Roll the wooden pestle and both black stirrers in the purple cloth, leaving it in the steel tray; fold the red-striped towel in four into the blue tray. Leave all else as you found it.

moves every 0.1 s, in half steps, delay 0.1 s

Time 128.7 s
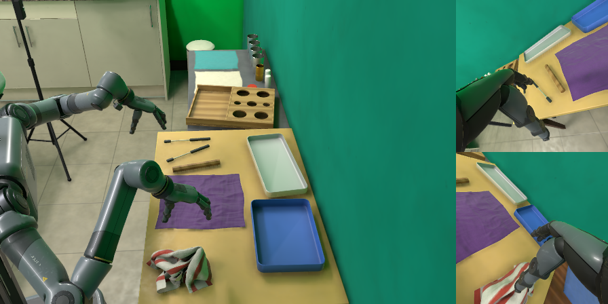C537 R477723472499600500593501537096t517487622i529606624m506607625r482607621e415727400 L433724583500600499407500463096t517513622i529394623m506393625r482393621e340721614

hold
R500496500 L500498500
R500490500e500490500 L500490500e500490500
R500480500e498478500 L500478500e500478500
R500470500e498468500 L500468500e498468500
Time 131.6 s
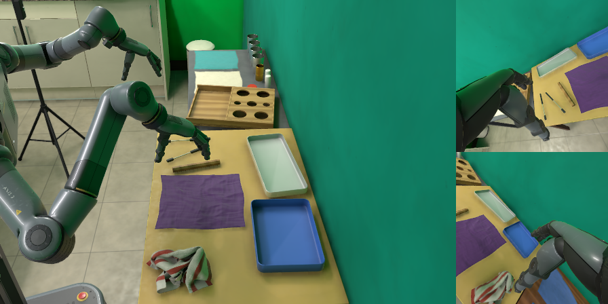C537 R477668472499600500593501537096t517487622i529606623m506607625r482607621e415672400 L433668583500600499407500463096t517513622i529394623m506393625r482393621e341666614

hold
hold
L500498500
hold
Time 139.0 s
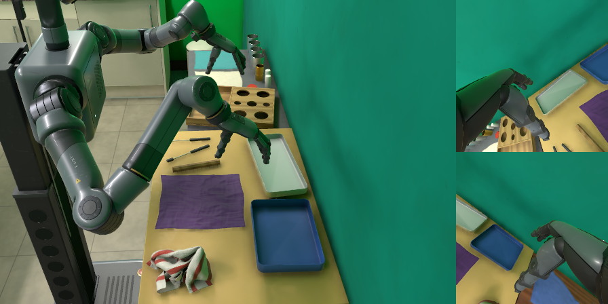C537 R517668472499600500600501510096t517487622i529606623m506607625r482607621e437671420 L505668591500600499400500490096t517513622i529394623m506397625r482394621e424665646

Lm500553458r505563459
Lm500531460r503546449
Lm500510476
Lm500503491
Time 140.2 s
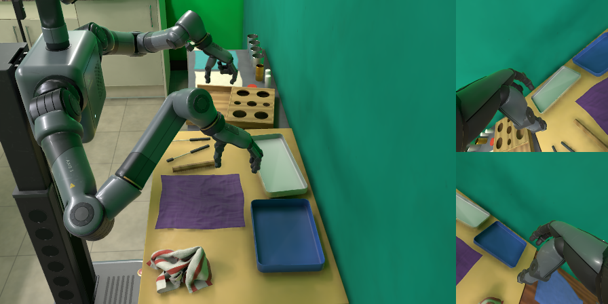C537 R512678473499600500600501509072t517502624i528590625m506591625r484590621e431675419 L500680593499600499400499502045t517498623i527417619m506456575r487460567e415669649

R463582508t500512500i499489500m500488500r501489500 L466590515500524500500t500489486i499510493
R465582509500502500500t500503500i500499500m500499500r500495500 L466592515500524500500t500489490i500503498
R465582509t500512499i500494500m500497500r500496500 L466592515502524500500t500489495i500504500
R463582508t500501500i500498500m500498500 L466590515500526500500t500499500i500503499
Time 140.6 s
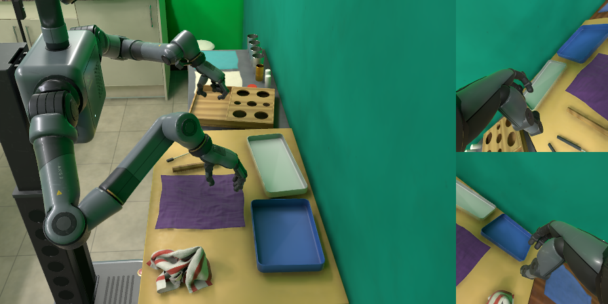C537 R504696475499600500600500509051t517513624i527580625m506581625r485579621e418682418 L493701597499600500402500520026t517484609i526427609m506456575r487460567e397674651

R463582508i500499500m500499500 L468590515500526500500t500495498i499510497m500500497r500500498
R463582508t500509499i499493499m500495499 L468592517500524500500t500498499i500502500m500500499r500500499
R463582508t499500500i500499500m500498500 L466592517500524500500t500496498i500503499
R463584508t500499500 L466590515500524500500t501491498i500505499m500500498r500499498e466488503
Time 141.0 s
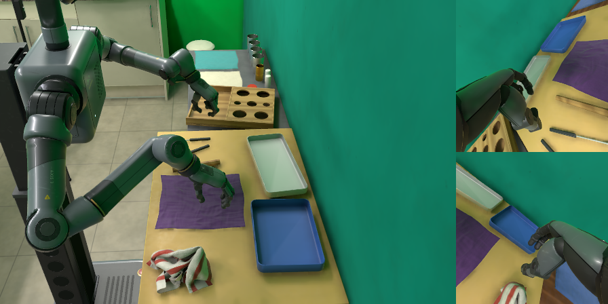C537 R496714477499600500600500508040t517520623i526575624m506577624r485577621e405686419 L485721600500600500408500539018t517478607i526433608m506456573r487460566e384675650

R463584508t500495500i500503500 L468590517500524500500t500500501i500498501m500500501r500500501
R465582509e455508510 L468590517500524500500t500501501
R467574507i500501500e461506510 L468586515500522500500
R471562505e467508511 L473574513500520500500
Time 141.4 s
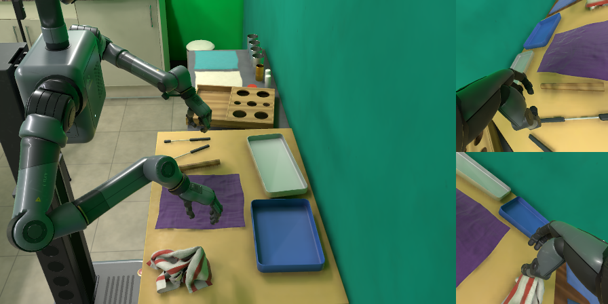C537 R488732479499600500600501508044t517516623i526577624m506577625r485577621e394688421 L478741604500600500417500555016t518476608i526431609m506456574r487460566e378673651

R480544504e477508510 L481552510500514500500i500499500
R488528503e485504507 L489530507500508500500
Re494502503 L496514504
R500504500
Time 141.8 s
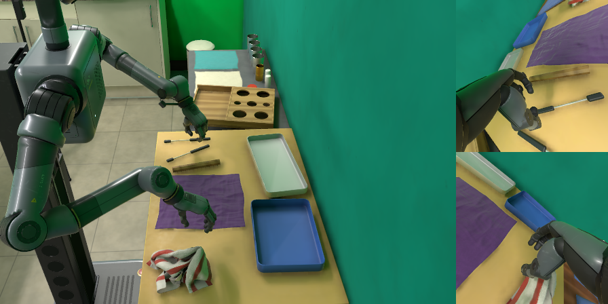C537 R484741480499600500600501508044t517516623i526577625m506577625r485577621e388690423 L474751606500600500422500563018t517477608i526430609m506456575r487460567e378672651

L500500498500500500500
hold
hold
R500498500498502498500
L498506500
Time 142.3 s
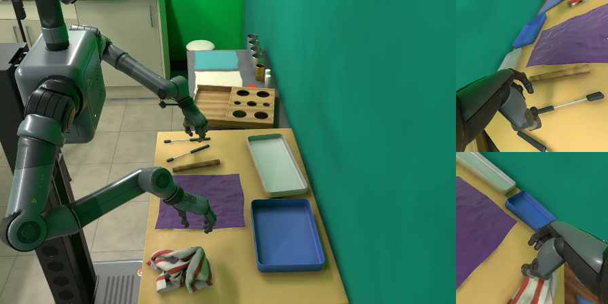C537 R484741480499600501600501508044t517516623i526577625m506577625r485577621e388690423 L474752605500600500423500563018t517477608i526430609m506456575r487460567e378672651

R498500500500500500500 L498516500
L496528498500498500500
L496540498500496500500
L494546497500496500500
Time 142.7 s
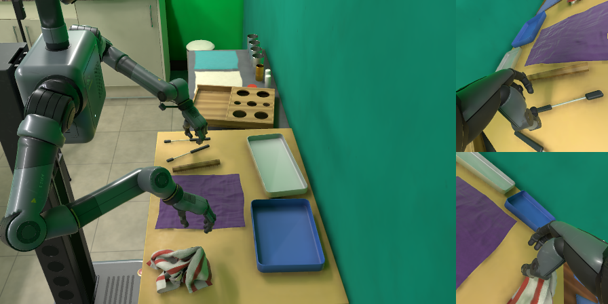C537 R484741480500600500600500508044t517516623i526577625m506577625r485577621e388690423 L474755605500600500422500563018t517477608i526430609m506456575r487460567e377674650

L496540500
L498532500
L500530500
L500526500
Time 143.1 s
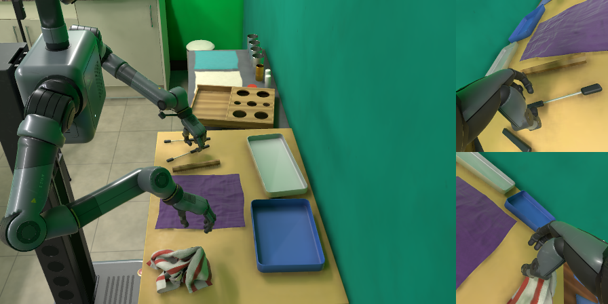C537 R484741480500600500600500508044t517516623i526577625m506577625r485577621e388690423 L473764605500600500421500562018t518477608i526430609m506456575r487460567e377679647

L500522500
L500516500
hold
hold
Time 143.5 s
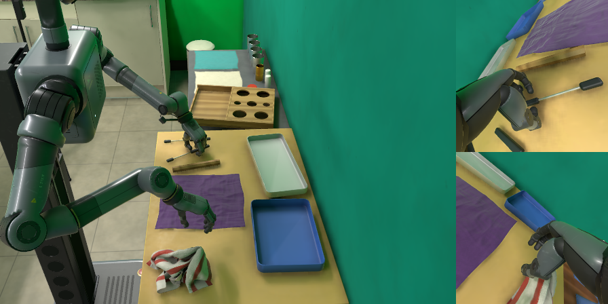C537 R484741480500600500600500508044t517516623i526577625m506577625r485577621e388690423 L473769604500600500421500562018t517477608i526430609m506456575r487460567e378682645

L500502504500498500500t500497500i500502500
L502504504t500495500i500505500
hold
L500504502i500504500
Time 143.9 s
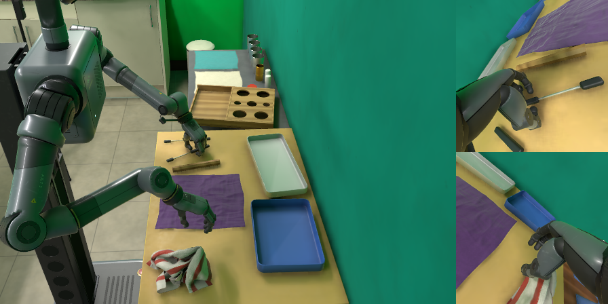C537 R484741480500600500600500508044t517516623i526577625m506577625r485577621e388690423 L473769605500600500421500561015t518475607i526432609m506456575r487460567e378682645

Li500504500
Li500504500
Lt500498500i500504500
Lt500497500i500504500
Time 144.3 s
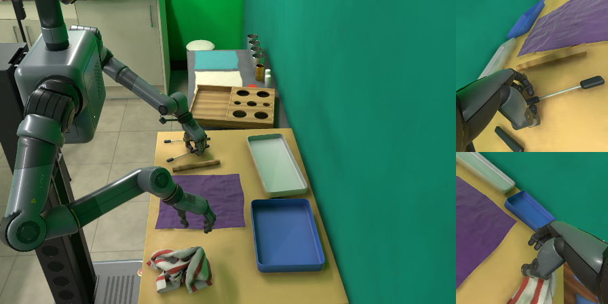C537 R484741480500600500600500508044t517516623i526577625m506577625r485577621e388690423 L473769605500600500421500561009t518472607i525437608m506456575r487460567e378682645

Lt500496501i500504501
Li500504501
Lt500497501i500504501
Lt499497500i499505500
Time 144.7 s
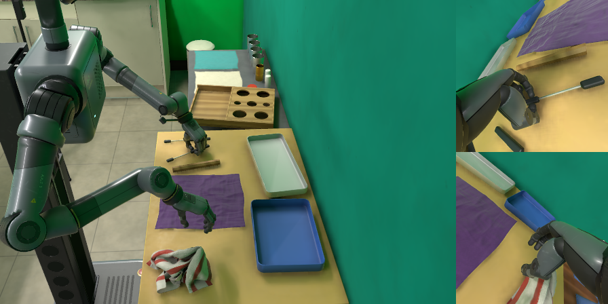C537 R484741480500600500600500508044t517516623i526577625m506577625r485577621e388690423 L473769605500600500421500561003t518469608i525442609m506456575r487460567e378682645

Lt500501500i500501500
Lt500499499i500502499r500500499
Lt501497498i500503497m500500497r500500497
Lt501495498i500505497
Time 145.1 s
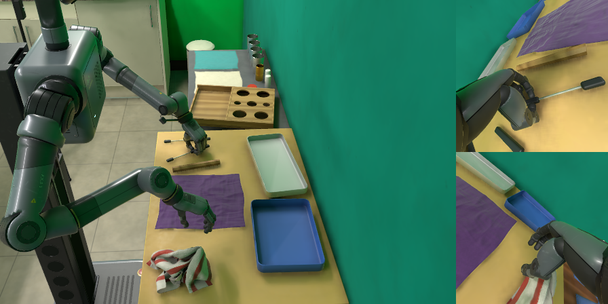C537 R484741480500600500600500508044t517516623i526577625m506577625r485577621e388690423 L473769605500600500421500561002t518469607i525444609m506456575r487460566e378682645

Lm500500497r500500497
Lt500494499i499506498m500500497r500500497
Lm500500497r500500497
Lm500500497r500500497
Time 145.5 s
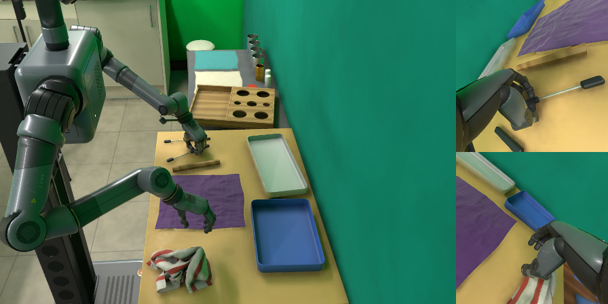C537 R484741480500600500600500508044t517516623i526577625m506577625r485577621e388690423 L473769605500600500421500561001t517468607i525444608m506456570r487460562e378682645

Lm500500497r500500497
L500502502
L500488500t501495498m500500497r500499498
L500470500
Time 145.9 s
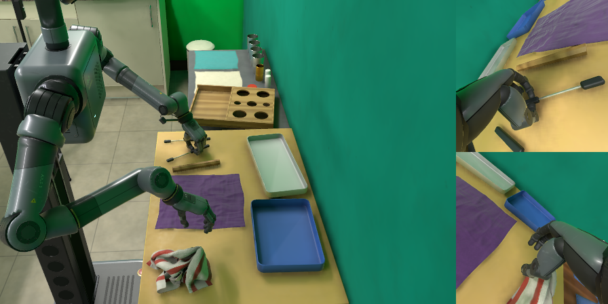C537 R484741480500600500600500508044t517516623i526577625m506577625r485577621e388690423 L473769605500600500421500561001t517467607i525444609m506456567r487460559e378682645

L500446500m500500497r500499498
L498428496
L499420488
L498428476500496500500m500499499r500498499
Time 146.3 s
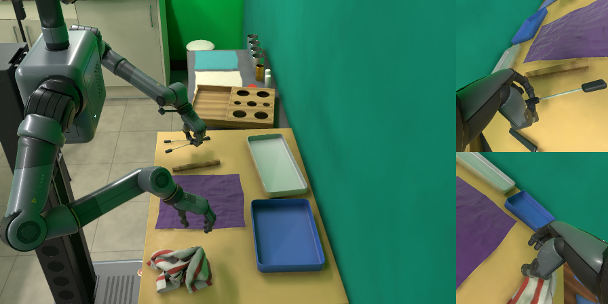C537 R484741480500600500600500508044t517516623i526577625m506577625r485577621e388690423 L473756605500600500421500561001t517467607i525444609m506456564r487459557e376676648

L497452445500478500500
L498478417498458502500
L500492400500450500500
L498500391500448498500
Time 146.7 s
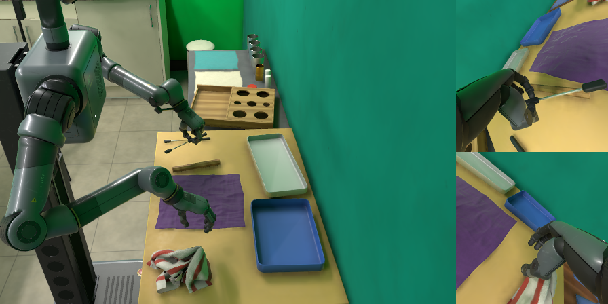C537 R484741480500600500600500508044t517516623i526577625m506577625r485577621e388690423 L473747591499600499410500543001t517467607i525444609m506455563r486457556e372683643

L499504387500448500500
L499506385500448500500
L501506388502448500500
L499506389502450500500
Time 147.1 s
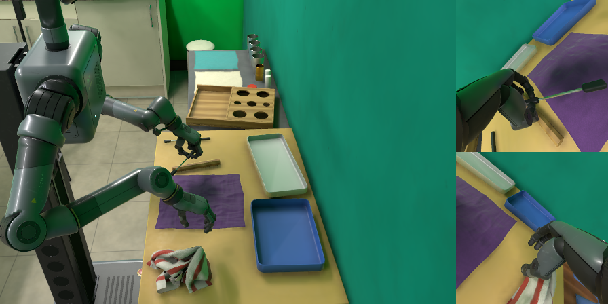C537 R484741480500600500600500508044t517516623i526577625m506577625r485577621e388690423 L472747566500600499400500504001t517467607i525444609m506455563r486457556e369704615

L500504392500452500500e529528392
L501504402500456500500e551520435
L501502426500466498500e553512467
L500500456500480498500e541508488
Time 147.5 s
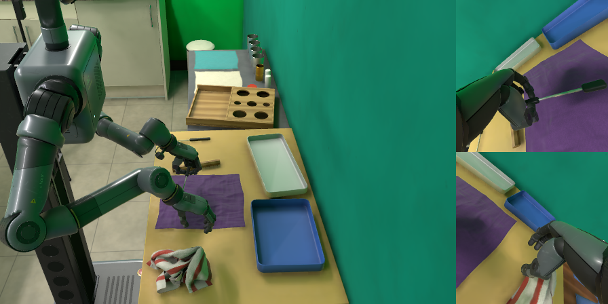C537 R484741480500600500600500508044t517516623i526577625m506577625r485577621e388690423 L472748543500600500405500470001t517467607i525444609m506455563r486457556e375712592

L500500482500492500500e522504496
Le508500499
L500500500
hold
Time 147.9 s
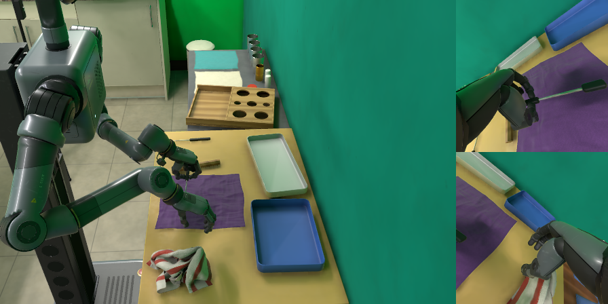C537 R484741480500600500600500508044t517516623i526577625m506577625r485577621e388690423 L472748539500600500407500464001t517467607i525444609m506455563r486457556e381713590

hold
hold
L502510498e507500507
L504522496e517500514
L511540493e534500523
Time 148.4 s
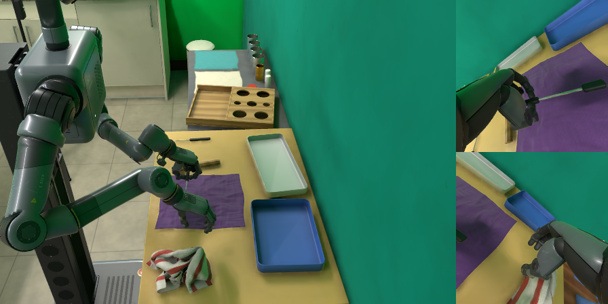C537 R484741480500600500600500508044t517516623i526577625m506577625r485577621e388690423 L473749539500600500407500464001t517467607i525444609m506455563r486457556e382713591

L517552492498498502500e545500529
L517556492e536500518
L515552493e522500502
L507542495e516498504
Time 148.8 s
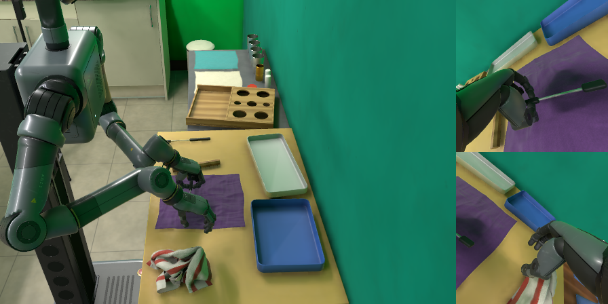C537 R484741480500600500600500508044t517516623i526577625m506577625r485577621e388690423 L476759538499600500407499464001t517467607i525444609m506455563r486457556e390713595

L502530496e515498510
R500500500 L502522500e515498511
L500518500e513498511
L500510500
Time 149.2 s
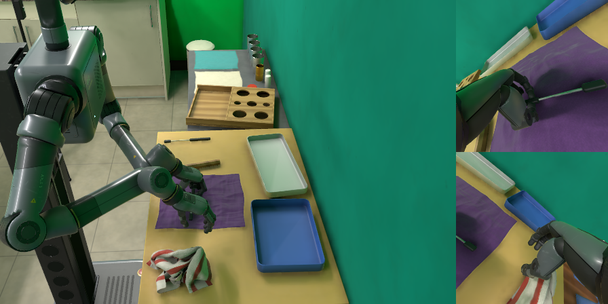C537 R484741480500600500600500508044t517516623i526577625m506577625r485577621e388690423 L477767537500600500407499464001t517467607i525444609m506455563r486457556e393712596

Lt501494498i499507497
hold
hold
L498502502
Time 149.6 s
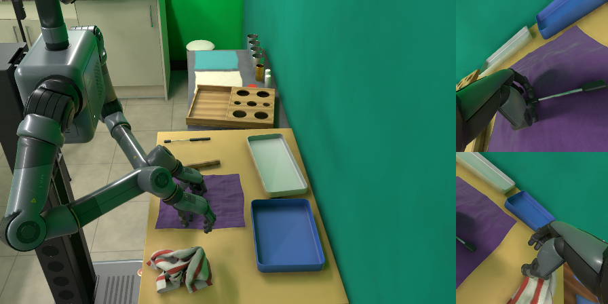C537 R484741480500600500600500508044t517516623i526577625m506577625r485577621e388690423 L477767537500600499407500464001t517468607i525445609m506455563r486457556e394712597

L498500500t501496499i500503498m500500502r500501501
L500498500t501502500i501495499m500501506r500502505
L500496500t501508501i501487500m500500508r500501507
L500486500t500509501i501486500m500500506r500502509
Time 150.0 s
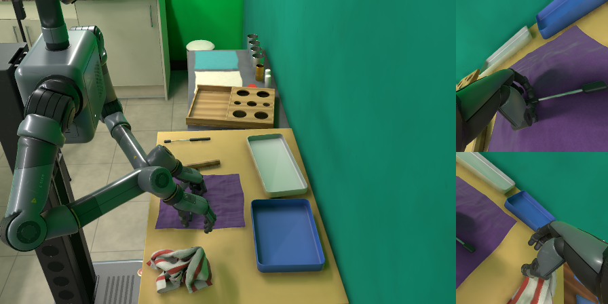C537 R484741480500600500600500508044t517516623i526577625m506577625r485577621e388690423 L477767537500600499407499464002t517468607i525444609m506455565r487458557e394712597

L500472504500502500500t500509502i501489501m500500506
L500460522500512500500t500504500m500501504
L497458548500524500500
L495468576500536500500e480474599
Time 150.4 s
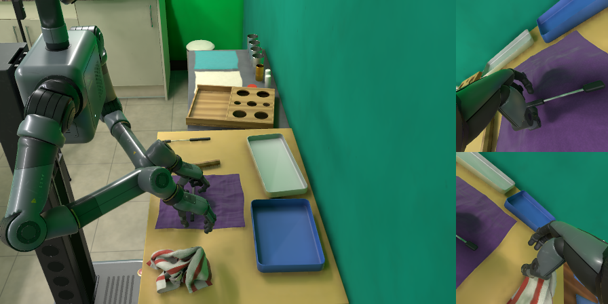C537 R484741480500600500600500508044t517516623i526577625m506577625r485577621e388690423 L477762539499600500405499467018t517477609i526430609m506456573r487460566e393712600

L495482596500546498500m500500501e478454622
L494490604500550500500e478436628
L494490602500552500500e484420625
L494488602498552500500e490404620
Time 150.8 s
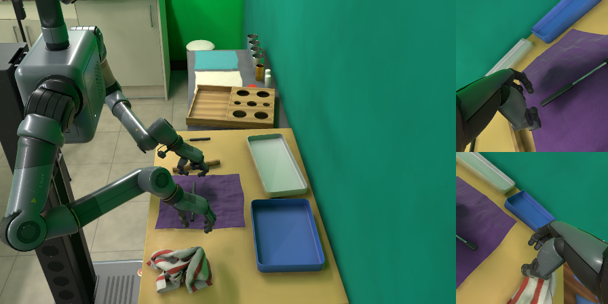C537 R484741480500600500600500508044t517516623i526577625m506577625r485577621e388690423 L475758558500600500400500499018t517477608i526430609m506457575r487460566e388702624

L494490602498552500500e498388608
L494490602500552500500e509376595
L494490602500552500500e523368579
L494492602500550500500e536362562
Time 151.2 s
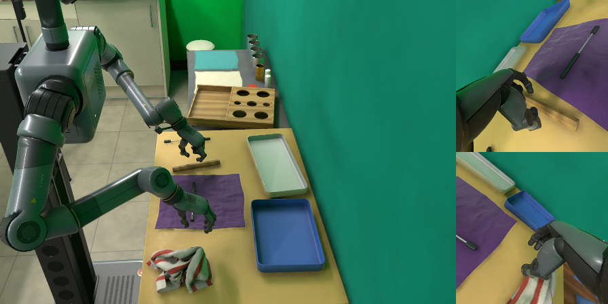C537 R484741480500600500600500508044t517516623i526577625m506577625r485577621e388690423 L474756581500600500408500538018t517477608i526430609m506456575r487460566e388679648

L497492598500546500500e548364543
L499494576500534502500e544398522
L499496548500520502500e535436507
L497498532500514500500e528454503
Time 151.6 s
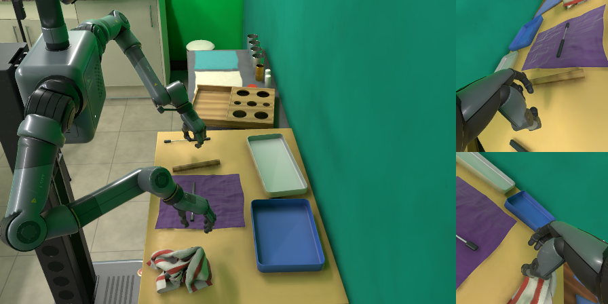C537 R484741480500600500600500508044t517516623i526577625m506577625r485577621e388690423 L473754601500600500426500567018t517477608i526430609m506456575r487460566e396652658

L497498530500514500500e526460501
L497500530500514502500e530458499
L499500532500514502500e532462497
Re500500500 L499498532500514500500e524470496
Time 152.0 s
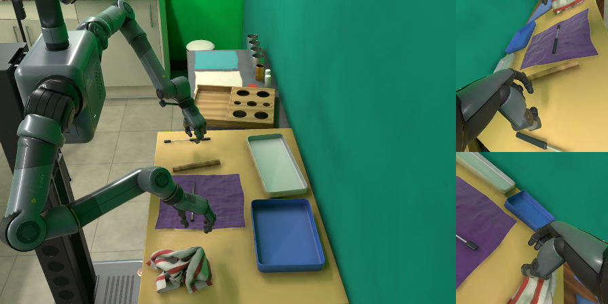C537 R484741480500600500600500508044t517516623i526577625m506577625r485577621e388690423 L472754608500600500434500575018t517477608i526430609m506456575r487460566e402642658

L497498536502518500500
L496496544502522502500
L495494548500526502500
L496494544498524500500
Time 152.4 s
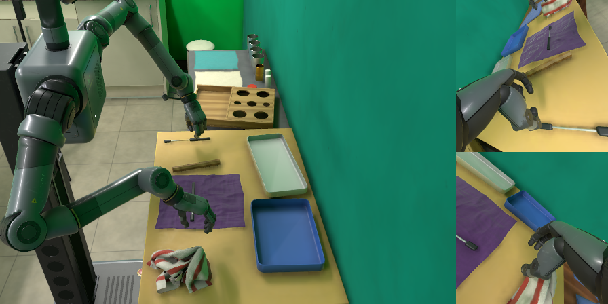C537 R484741480500600500600500508044t517516623i526577625m506577625r485577621e388690423 L472753617500600501444499583018t517477608i526430609m506456575r487460566e404638658

L496496538498520500500
L499498526500514500500
L501500512
L500500502
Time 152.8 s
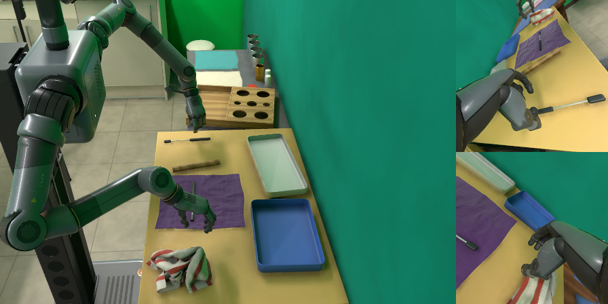C537 R484741480500600500600500508044t517516623i526577625m506577625r485577621e388690423 L472752625500600499457501590018t517477608i526430609m506456575r487460566e403640658

hold
hold
L498514500500502502500
L496532502
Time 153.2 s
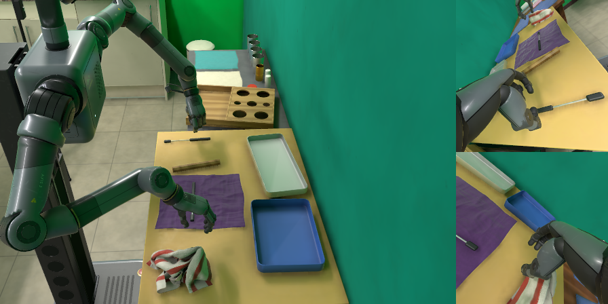C537 R484741480500600500600500508044t517516623i526577625m506577625r485577621e388690423 L472752625500600500458500591018t517477608i526430609m506456575r487460566e403640658

L496546502
L496552500502500500500
L496546500
L496538500
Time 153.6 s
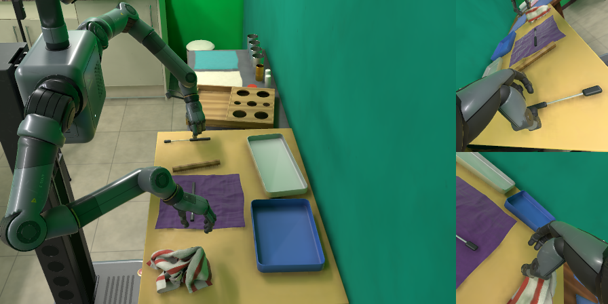C537 R484741480500600500600500508044t517516623i526577625m506577625r485577621e388690423 L471762625499600500459500591018t517477608i526430609m506456575r487460566e405647657

L500532502
L500526500
L500516500
L500504500
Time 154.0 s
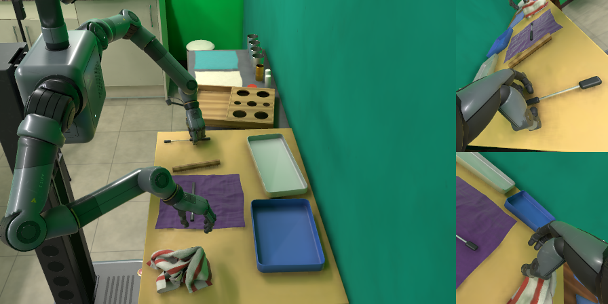C537 R484741480500600500600500508044t517516623i526577625m506577625r485577621e388690423 L470769625499600500459500591018t517477608i526430609m506456575r487460566e407653656

hold
hold
L500504502t500497500i500502500
L502504502t500495500i500505500
hold
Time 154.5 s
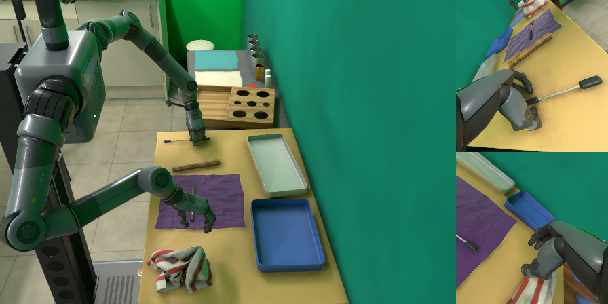C537 R484741480500600500600500508044t517516623i526577625m506577625r485577621e388690423 L470769625499600500459500591018t517477607i526430609m506456575r487460566e407653656

Li500504500
Li500504500
Li500504501
Lt500498501i500504501
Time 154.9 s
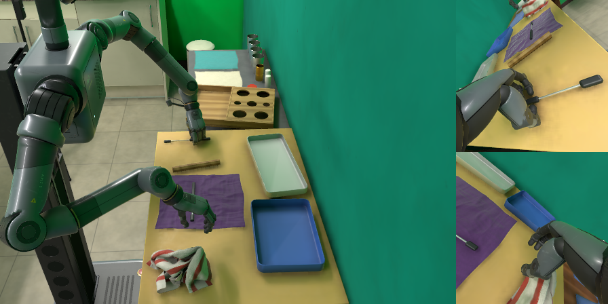C537 R484741480500600500600500508044t517516623i526577625m506577625r485577621e388690423 L471769625499600500459499591011t518473607i526435608m506456575r487460566e407653656

Lt500497501i500504501
Lt500496500i500505500
Li500505500
Lt500497500i500505500
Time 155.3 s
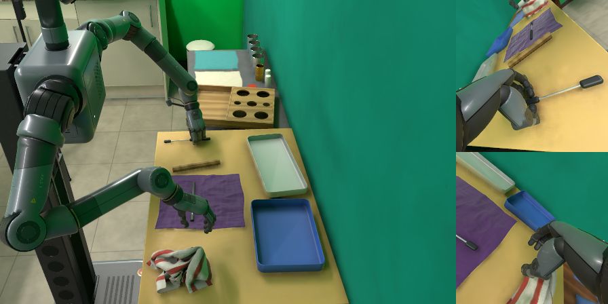C537 R484741480500600500600500508044t517516623i526577625m506577625r485577621e388690423 L471769625499600500459499591006t518470608i525440609m506456575r487460566e407653656

Li500504500
Lt500501500i500501500
Lt500499499i500502499m500500498r500500499
L498502502t500496498i500503497m500500497r500500497
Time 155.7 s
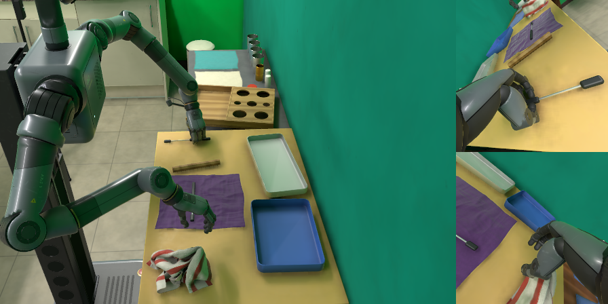C537 R484741480500600500600500508044t517516623i526577625m506577625r485577621e388690423 L471769625499600500459500591002t518469607i525444609m506456575r487460566e407653656

L498490502i500504497
L500472502t501494499i500506498m500500497r500500497
L500448500t501494499m500500497r500500497
L498432496m500500497
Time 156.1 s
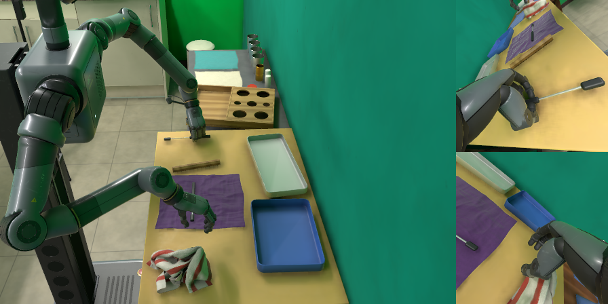C537 R484741480500600500600500508044t517516623i526577625m506577625r485577621e388690423 L471765625499600500459499591001t517468607i525444608m506456571r487460563e406651657

L501424492t501494498m500500497r500500497
L502428484500498500500i500506497m500500497r500500497
L506446462502484502500
L508468440503468506500m500500497r500499498e502462498
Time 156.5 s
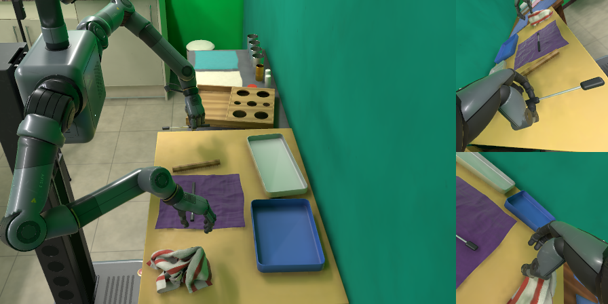C537 R484741480500600500600500508044t517516623i526577625m506577625r485577621e388690423 L471750623499600501456499590001t517468607i525445609m506456568r487460559e402640658

L508486438503466506500
L509496445502472502500
L507502448502476502500m500499498r500499499
L505502448502476504500
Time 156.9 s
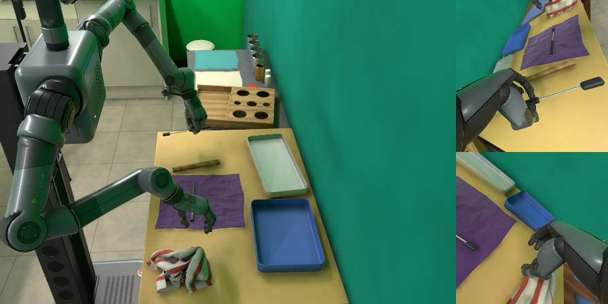C537 R484741480500600500600500508044t517516623i526577625m506577625r485577621e388690423 L473747610495600503437494578001t517468607i525445609m506456565r487459558e403635658

Re498500500 L506502440502472504500e486556503
L509502423504462504500
L512502415506454505500
L517502403508450505500
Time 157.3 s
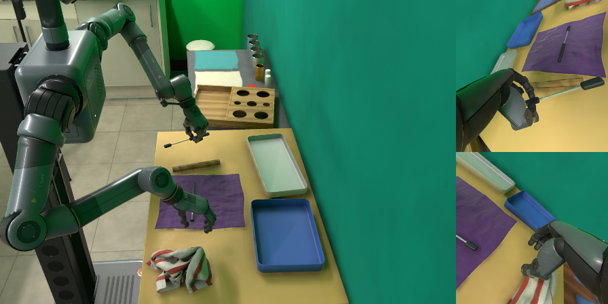C537 R484741480500600500600500508044t517516623i526577625m506577625r485577621e388690423 L474747595490599504421490560002t517468607i525445609m506455564r487458557e402646658

L518504399508448505500
L518502395505446507500
L516502397505448507500
L514504397507448507500e560600415
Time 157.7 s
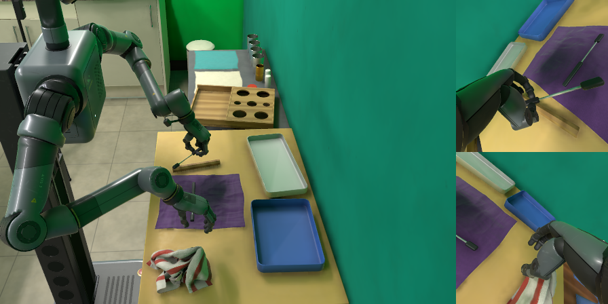C537 R484741480500600500600500508044t517516623i526577625m506577625r485577621e388690423 L478748573484599503404483524002t517468607i525445609m506455564r487458557e407671650

L514504395507448507500e566590402
L516504395507448507500e565578390
L514510401507450507500
L510522417505460507500
